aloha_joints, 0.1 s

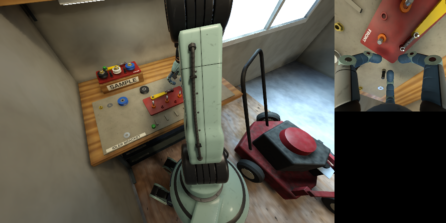R joints 63 16 107 12 53 -43, 200 -402 78, 0 0 -100, 89 -45 0, 40, tips 0 -29 133, 24 14 133, -24 14 133. Torso joints 193. Base. Camera 9 144 574, 27 -54 -80, -90 -44 0
[1.094, 0.283, 1.864, 0.202, 0.918, -0.743, 0.28, 0.000, -0.029, 0.133, 0.024, 0.014, 0.133, -0.024, 0.014, 0.133, 0.193, 0.000, 0.000, 0.000]

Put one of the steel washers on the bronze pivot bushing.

[1.209, 0.312, 1.854, 0.214, 0.918, -1.110, 0.29, 0.000, -0.029, 0.133, 0.025, 0.014, 0.133, -0.025, 0.014, 0.133, 0.193, 0.000, 0.000, 0.000]
